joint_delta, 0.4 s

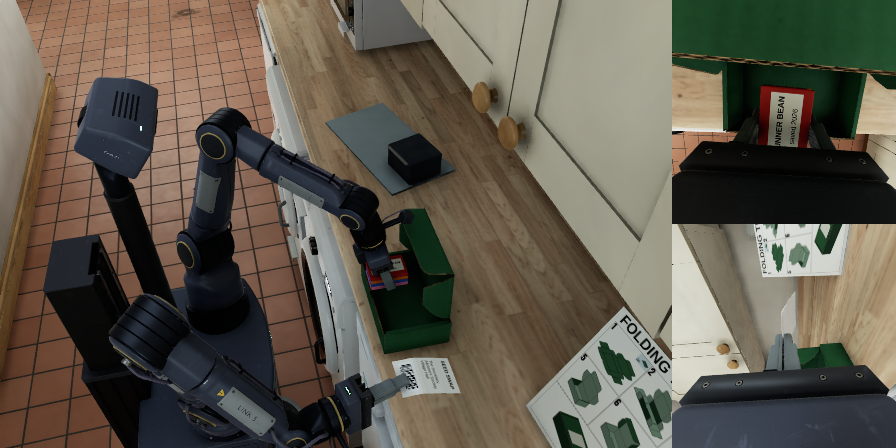R joints 34 -8 -10 140 -72 -62 115, 408 -308 185, 97 26 0, 0 0 -100, 0. L joints -53 29 -22 93 -18 58 39, 463 8 118, 28 0 -96, -1 -100 0, 57. Torso joints 472. Base. Camera 221 -878 1164, 11 71 -69, 98 -19 -5

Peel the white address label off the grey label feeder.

R500500500500500500500499 L510513501496502489495494 B500500500
